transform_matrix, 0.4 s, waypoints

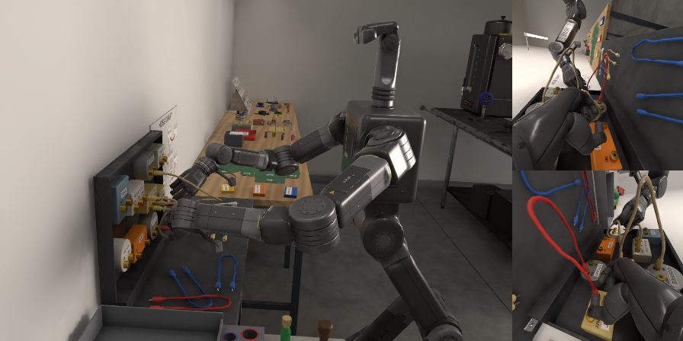R 613 -52 960, 73 -1 -69, 1 100 0, 13, tips 17 27 107, 17 67 108, 7 43 74, -10 41 65, -21 40 59. L 573 192 953, 61 -31 -73, 28 95 -17, 5, tips 18 -32 106, 18 -62 108, 6 -43 74, -10 -40 66, -21 -39 60. Base. Camera 326 1339 1513, 2 -96 -29, -100 -3 4
right matrix: -0.685 0.009 0.728 0.613 0.003 1.000 -0.010 -0.052 -0.728 -0.004 -0.685 0.960; gripper: 0.013; thumb: 0.017 0.027 0.107; index: 0.017 0.067 0.108; middle: 0.007 0.043 0.074; ring: -0.010 0.041 0.065; little: -0.021 0.040 0.059
left matrix: -0.746 0.275 0.606 0.573 0.098 0.946 -0.309 0.192 -0.658 -0.171 -0.733 0.953; gripper: 0.005; thumb: 0.018 -0.032 0.106; index: 0.018 -0.062 0.108; middle: 0.006 -0.043 0.074; ring: -0.010 -0.040 0.066; little: -0.021 -0.039 0.060
base: 0.000 0.000 0.000

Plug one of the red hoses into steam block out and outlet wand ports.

right matrix: -0.686 0.010 0.727 0.530 0.003 1.000 -0.010 -0.052 -0.727 -0.004 -0.686 0.964; thumb: 0.017 0.028 0.107; index: 0.017 0.067 0.107; ring: -0.010 0.040 0.065; little: -0.021 0.039 0.060
left matrix: -0.731 0.173 0.661 0.503 0.056 0.979 -0.194 0.194 -0.681 -0.105 -0.725 0.949; thumb: 0.017 -0.031 0.107; middle: 0.006 -0.043 0.075
